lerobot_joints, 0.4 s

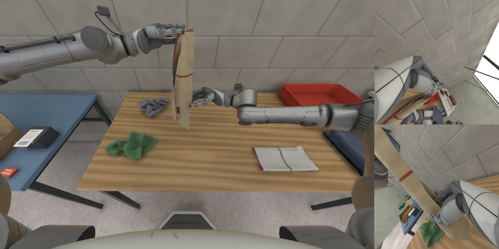R joints 64 63 -82 118 49 7 107, 574 -15 269, -35 90 -24, 93 36 0, 19, tips 16 33 134, 24 69 135, 6 69 135, -11 69 131. L joints 80 70 -62 120 130 -1 64, 606 22 519, -26 -96 9, -96 26 1, 0, tips 18 -48 134, 27 -54 135, 7 -52 136, -11 -51 131. Torso joints 725. Base. Head 0 49. Camera 134 0 621, 66 0 -75, 0 -100 0
{"right_j1.pos": 64.2, "right_j2.pos": 63.3, "right_j3.pos": -82.1, "right_j4.pos": 118.5, "right_j5.pos": 48.9, "right_j6.pos": 7.0, "right_j7.pos": 106.8, "right_grip.pos": 19, "right_thumb_x.pos": 15.7, "right_thumb_y.pos": 33.1, "right_thumb_z.pos": 134.1, "right_index_x.pos": 24.5, "right_index_y.pos": 68.6, "right_index_z.pos": 135.3, "right_middle_x.pos": 6.3, "right_middle_y.pos": 68.9, "right_middle_z.pos": 135.2, "right_ring_x.pos": -11.3, "right_ring_y.pos": 69.4, "right_ring_z.pos": 131.0, "left_j1.pos": 79.8, "left_j2.pos": 70.1, "left_j3.pos": -61.8, "left_j4.pos": 119.9, "left_j5.pos": 130.4, "left_j6.pos": -0.7, "left_j7.pos": 64.5, "left_grip.pos": 0, "left_thumb_x.pos": 18.2, "left_thumb_y.pos": -48.4, "left_thumb_z.pos": 134.1, "left_index_x.pos": 27.0, "left_index_y.pos": -53.5, "left_index_z.pos": 135.5, "left_middle_x.pos": 6.5, "left_middle_y.pos": -52.1, "left_middle_z.pos": 136.4, "left_ring_x.pos": -11.2, "left_ring_y.pos": -51.1, "left_ring_z.pos": 131.1, "t1.pos": 725.4, "forward.pos": 0.0, "left.pos": 0.0, "turn_left.pos": 0.0, "pan.pos": 0.1, "tilt.pos": 48.6}

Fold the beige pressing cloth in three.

{"right_j1.pos": 64.0, "right_j2.pos": 62.9, "right_j3.pos": -81.6, "right_j4.pos": 118.4, "right_j5.pos": 49.0, "right_j6.pos": 6.5, "right_j7.pos": 106.7, "right_grip.pos": 5, "right_thumb_x.pos": 17.0, "right_thumb_y.pos": 39.2, "right_thumb_z.pos": 134.1, "right_index_x.pos": 24.5, "right_index_y.pos": 60.2, "right_index_z.pos": 135.4, "right_middle_x.pos": 6.3, "right_middle_y.pos": 60.0, "right_middle_z.pos": 135.2, "right_ring_x.pos": -11.3, "right_ring_y.pos": 62.4, "right_ring_z.pos": 131.0, "left_j1.pos": 79.8, "left_j2.pos": 70.1, "left_j3.pos": -61.8, "left_j4.pos": 119.9, "left_j5.pos": 130.4, "left_j6.pos": -0.7, "left_j7.pos": 64.5, "left_grip.pos": 0, "left_thumb_x.pos": 19.2, "left_thumb_y.pos": -63.7, "left_thumb_z.pos": 128.1, "left_index_x.pos": 21.9, "left_index_y.pos": -41.6, "left_index_z.pos": 130.8, "left_middle_x.pos": 6.2, "left_middle_y.pos": -45.9, "left_middle_z.pos": 133.0, "left_ring_x.pos": -11.2, "left_ring_y.pos": -51.5, "left_ring_z.pos": 130.8, "t1.pos": 725.4, "forward.pos": 0.1, "left.pos": 0.2, "turn_left.pos": 0.0, "pan.pos": 0.0, "tilt.pos": 48.6}
